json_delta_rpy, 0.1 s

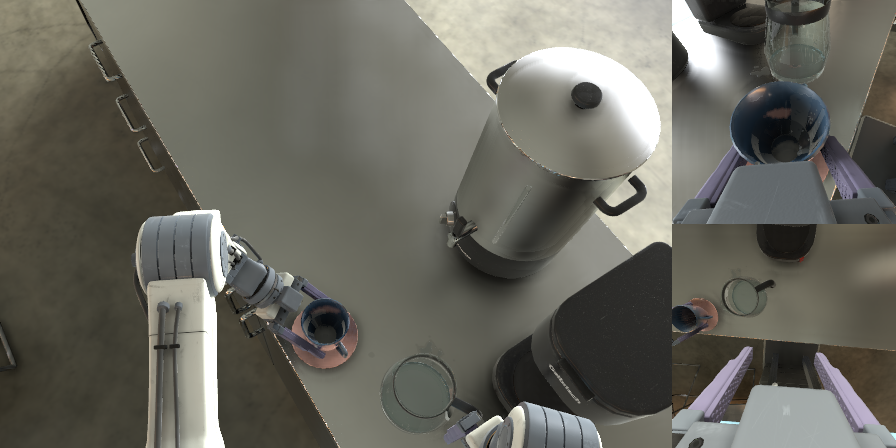R 599 113 348, 0 0 -100, 0 -100 0, 80. L 583 416 47, 44 -63 -64, -82 -57 0, 74. Camera 426 171 1084, 24 36 -90, 85 -52 2

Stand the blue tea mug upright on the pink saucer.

{"left": {"position": {"x": 0.0, "y": 0.1, "z": -1.1}, "grip": 0.80}}
